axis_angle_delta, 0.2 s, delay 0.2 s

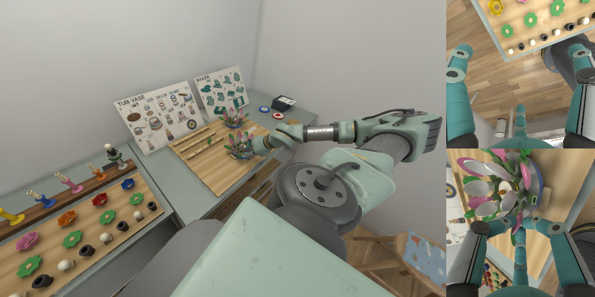R 304 -543 84, 59 -9 -81, -67 50 -54, 8, tips 0 -15 147, 8 5 145, -10 5 145. L 554 333 340, 0 0 -100, 0 -100 0, 142, tips 0 82 147, 71 -41 147, -71 -41 147. Base. Head -51 45. Camera 76 -65 614, 45 -55 -70, -77 -63 0

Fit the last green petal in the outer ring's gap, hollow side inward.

right position: -1.0 1.2 3.1; rotation: 0.14 0.84 0.53 0.9; gripper: 1.7; thumb: 0.0 -0.2 -0.1; index: 0.6 0.3 0.1; middle: -0.5 0.3 0.1
left position: 0.0 0.0 0.0
base: 0.0 0.0 0.0
